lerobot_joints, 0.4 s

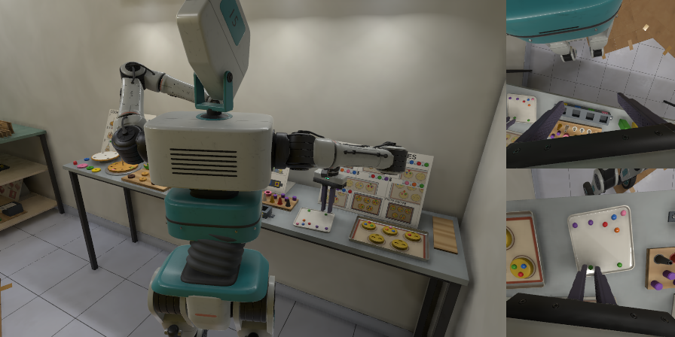R joints 63 70 -79 101 78 -78 64, 422 -393 36, 0 0 -100, 55 84 0, 18. L joints 125 20 -104 122 -62 73 -87, 300 41 244, 0 0 -100, 0 100 0, 128. Torso joints 392. Base. Camera -758 -194 688, 92 9 -38, 10 -99 1
{"right_j1.pos": 63.3, "right_j2.pos": 70.3, "right_j3.pos": -79.4, "right_j4.pos": 100.8, "right_j5.pos": 78.3, "right_j6.pos": -77.5, "right_j7.pos": 64.3, "right_grip.pos": 14, "left_j1.pos": 124.7, "left_j2.pos": 20.4, "left_j3.pos": -104.4, "left_j4.pos": 121.8, "left_j5.pos": -62.2, "left_j6.pos": 73.0, "left_j7.pos": -87.0, "left_grip.pos": 100, "t1.pos": 391.6, "forward.pos": 0.0, "left.pos": 0.0, "turn_left.pos": 0.0}

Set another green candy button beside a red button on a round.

{"right_j1.pos": 61.8, "right_j2.pos": 69.5, "right_j3.pos": -79.9, "right_j4.pos": 99.7, "right_j5.pos": 77.4, "right_j6.pos": -75.6, "right_j7.pos": 64.3, "right_grip.pos": 14, "left_j1.pos": 124.7, "left_j2.pos": 20.4, "left_j3.pos": -104.4, "left_j4.pos": 121.8, "left_j5.pos": -62.2, "left_j6.pos": 73.0, "left_j7.pos": -87.0, "left_grip.pos": 100, "t1.pos": 391.6, "forward.pos": 0.0, "left.pos": 0.0, "turn_left.pos": 0.0}
